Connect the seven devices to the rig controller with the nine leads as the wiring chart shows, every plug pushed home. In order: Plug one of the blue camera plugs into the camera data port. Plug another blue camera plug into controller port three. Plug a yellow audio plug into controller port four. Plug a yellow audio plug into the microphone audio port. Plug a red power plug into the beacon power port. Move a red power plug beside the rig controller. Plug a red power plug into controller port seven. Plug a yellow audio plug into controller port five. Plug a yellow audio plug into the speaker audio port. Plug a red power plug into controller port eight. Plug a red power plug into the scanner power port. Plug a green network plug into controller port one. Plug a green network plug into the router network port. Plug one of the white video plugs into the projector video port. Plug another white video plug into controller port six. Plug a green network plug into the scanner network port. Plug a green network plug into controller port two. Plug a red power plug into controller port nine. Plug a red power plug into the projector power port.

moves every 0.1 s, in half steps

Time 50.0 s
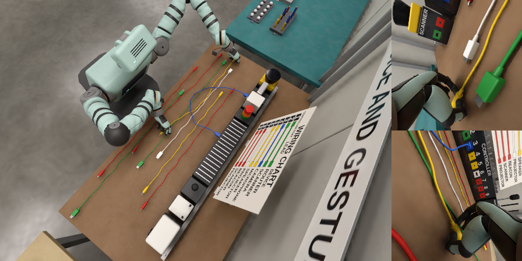C568 R471756347479591464577493437006t514526590i515552592m505537562e437683316 L575756474525591532418502557001t515471590i518452591m505462553e495683518

Rt501503500i501495500 Li501515491
Ri501495500 Li501515490
Rt500497500i500499500
Rt501503498i501495497m500500499
R497500501t502511494i502490493m500500497 Lt502486493i503513492m500500499
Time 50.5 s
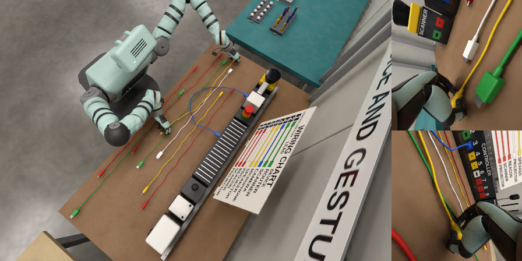C568 R471756347479591464577493437003t514527590i516549591m505537562e437683316 L575756474525591532418502557001t515471590i515452591m505462553e495683518

Rt502515492i503487491 Lt502485492i503515490
Rt501510496i501491495m500500497
Rt501506498i501493497m500500497
Ri501494498
Rm500500497
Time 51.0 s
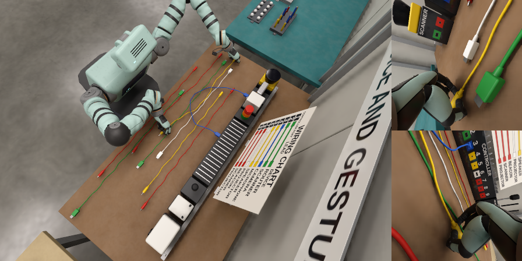C568 R471756347479591464577493437002t514528589i515548591m505537557e437683317 L575756474525591532418502557001t515471589i516452591m505462552e495683518

R498496499 L496496498500502500500
R501484503500496500500e496506494 L495486496502506501500
R504470506500490500500m500500498 L492470490504510502500t502487494i502514492
R505458498500482500500 L481456469506520501500t502491497i501510495
R507450484500476500500 L471448443509532500500t502494498i501507496
